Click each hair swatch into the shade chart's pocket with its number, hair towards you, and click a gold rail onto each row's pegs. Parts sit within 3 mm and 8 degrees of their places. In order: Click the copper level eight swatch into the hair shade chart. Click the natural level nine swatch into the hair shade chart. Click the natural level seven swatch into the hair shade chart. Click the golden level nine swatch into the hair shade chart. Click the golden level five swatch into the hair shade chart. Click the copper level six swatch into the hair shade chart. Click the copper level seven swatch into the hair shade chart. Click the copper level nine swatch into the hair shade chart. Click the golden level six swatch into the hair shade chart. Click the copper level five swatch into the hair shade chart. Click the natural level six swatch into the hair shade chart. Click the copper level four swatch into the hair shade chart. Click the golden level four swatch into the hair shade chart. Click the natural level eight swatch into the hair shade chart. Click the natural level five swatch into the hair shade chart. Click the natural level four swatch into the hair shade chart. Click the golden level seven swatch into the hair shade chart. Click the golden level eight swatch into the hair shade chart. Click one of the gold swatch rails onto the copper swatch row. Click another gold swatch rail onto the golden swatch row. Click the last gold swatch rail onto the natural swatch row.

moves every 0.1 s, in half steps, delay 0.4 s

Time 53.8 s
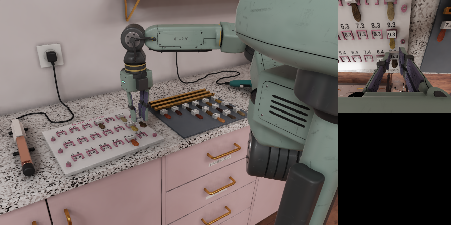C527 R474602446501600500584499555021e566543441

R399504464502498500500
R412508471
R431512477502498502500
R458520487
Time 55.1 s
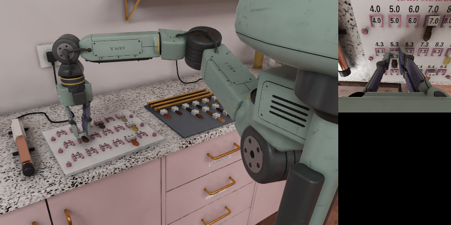C527 R434606432500600500582500557021e524546438

R502520500
R502522500
R500522500
R500524500500500500500
hold
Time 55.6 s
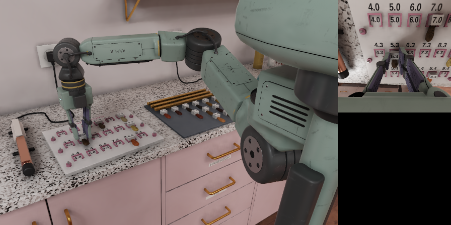C527 R434609432500600500582500557021e524547439

R500512500
R500502500500500500508
R500500500
hold
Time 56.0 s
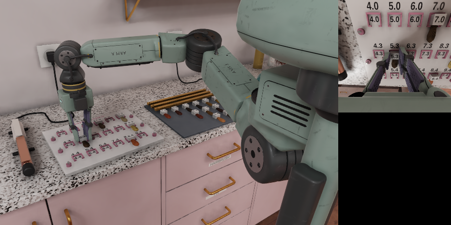C527 R434610432500600500582500557021e524548439

R500496500
R500494500500500500510
R500494500500500500506
hold
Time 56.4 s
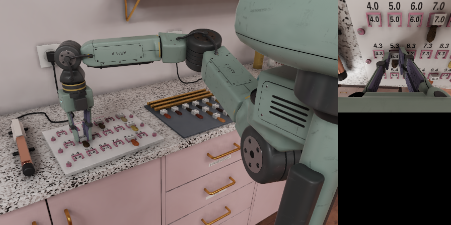C527 R434610432500600500582500557022e524548439

hold
hold
hold
R502484500
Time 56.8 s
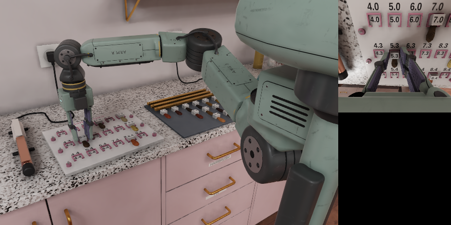C527 R434610432500600500582500557028e524547439

R505468503500500500504
R525464516
R551474530
R575486541498502500500
R588492546
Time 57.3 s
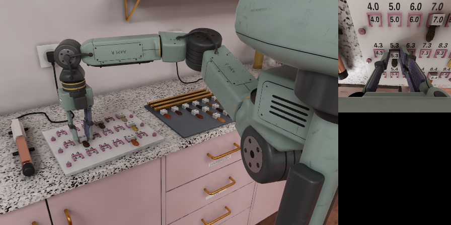C527 R434609432500600500582500557028e524547439

R592498549500502500500e591504516
R591500551
R593500551500502498500
R594500549
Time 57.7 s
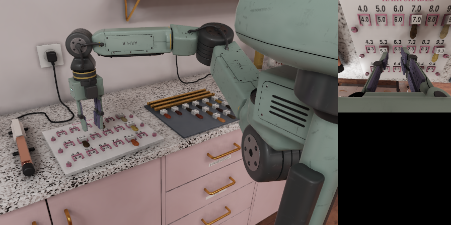C527 R444603437499600500582500557032e534544440

R594500549
R593500551498502500500
R593500551
R592500549
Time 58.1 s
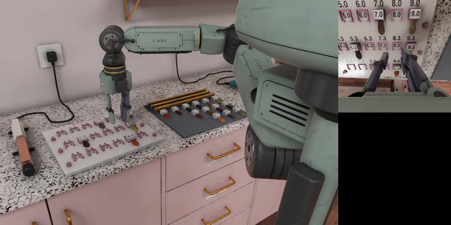C527 R463603447499600501583500556032e554544442

R596500550500502498500
R594500549
R591500551
R589502550500502500500
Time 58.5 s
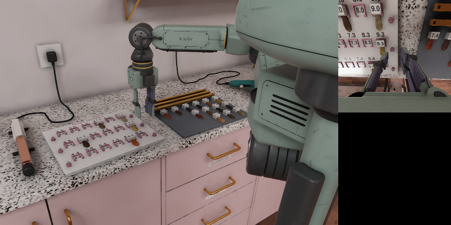C527 R483602457499600500583501555032e572545440

R592502549
R592506549500502498500
R577510541500502498500
R561518532
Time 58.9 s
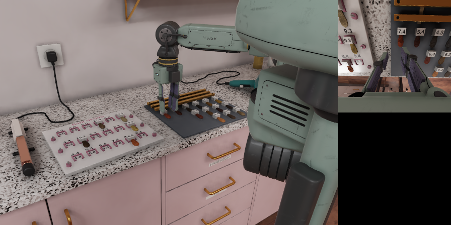C527 R503602468500600500584500554032e587546436

R537524520
R518524510500502500500
R505514503
hold
